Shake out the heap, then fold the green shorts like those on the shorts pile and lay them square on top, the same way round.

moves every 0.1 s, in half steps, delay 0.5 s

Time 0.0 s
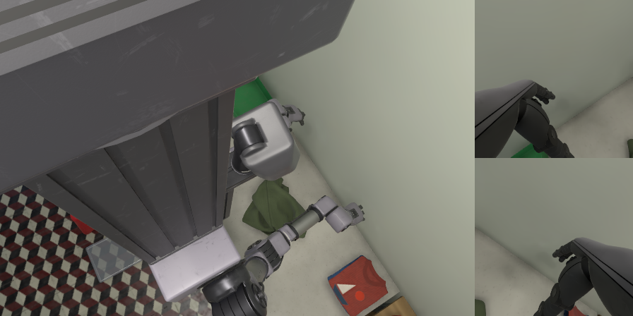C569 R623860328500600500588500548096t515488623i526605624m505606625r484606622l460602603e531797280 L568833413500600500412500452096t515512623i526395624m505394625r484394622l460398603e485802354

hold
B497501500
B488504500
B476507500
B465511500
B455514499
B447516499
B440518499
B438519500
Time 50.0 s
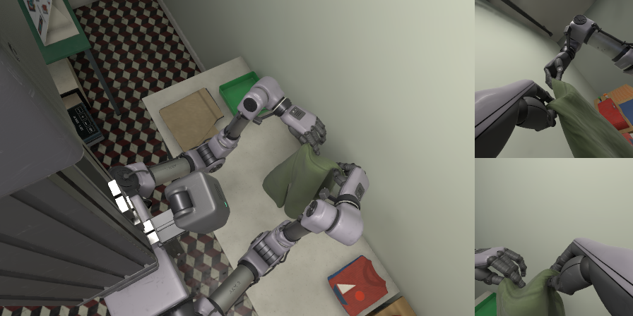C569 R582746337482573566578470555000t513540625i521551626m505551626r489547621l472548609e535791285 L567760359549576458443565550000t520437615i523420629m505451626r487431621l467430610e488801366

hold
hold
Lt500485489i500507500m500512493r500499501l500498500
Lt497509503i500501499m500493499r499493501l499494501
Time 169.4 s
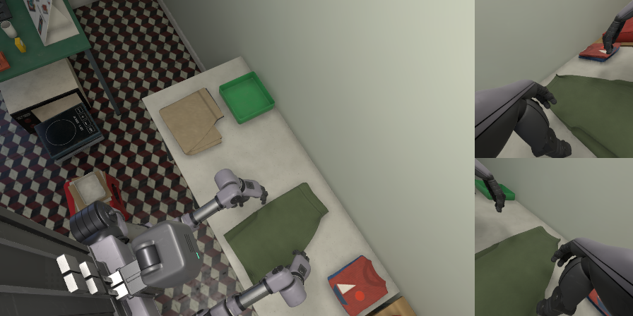C569 R567871283485598514567500574074t515502624i525591625m505592625r485592622l463591608e486839229 L532871344504598480402500479074t515498624i525409625m505408625r485408622l463409608e444839301

R507558531504498500500 L530558482497500496500
R508556531504498500500 L529556484497500496500
R506558532506498501500 L527556483497500496500
R508554531506498501500 L529556484497500496500
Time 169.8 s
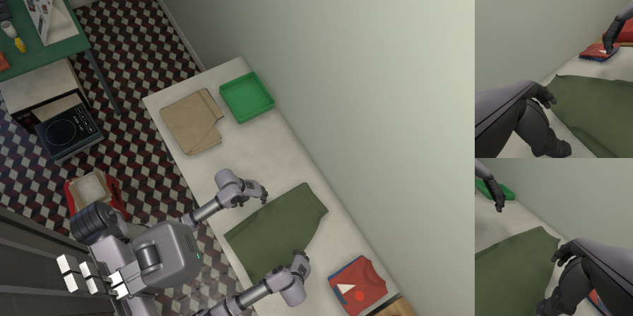C569 R567871283485598514567500574074t515502624i525591625m505592625r485592622l463591608e486839229 L532871344505598480402500479074t515498624i525409625m505408625r485408622l463409608e444839301

R508556529504498500500 L530556482497500496500
R507556531504498500500 L530556482497500496500
R506556532504498500500 L529556484497500496500
R505556530504498500500 L528556485497500496500
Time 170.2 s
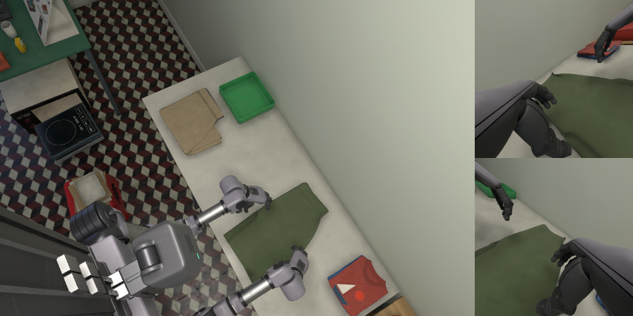C569 R568883290483597517566498575074t515502624i525591625m505592625r485592622l463591608e488838230 L539883340507597477402502480074t515498624i525409625m505408625r485408622l463409608e446838301

R504558518499498497500 L516556490501500498500
R502556505496498495500 L506554497506500501500
R497544501 L498546499
R500528500 L500530500
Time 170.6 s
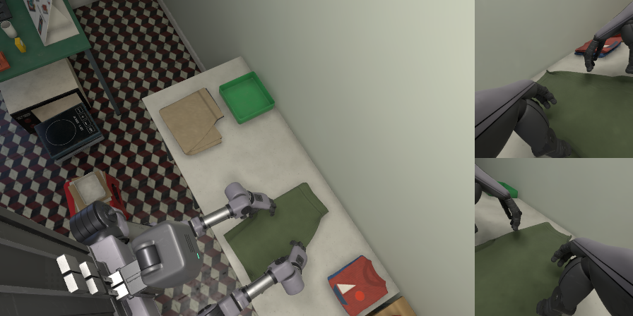C569 R570895297482596520565496576074t515502624i525591625m505592625r485592622l463591608e492836233 L545895336509596475402504480074t515498624i525409625m505408625r485408622l463409608e450836301

R502512501 L500514500
hold
hold
Rt500501501 Lt499500500
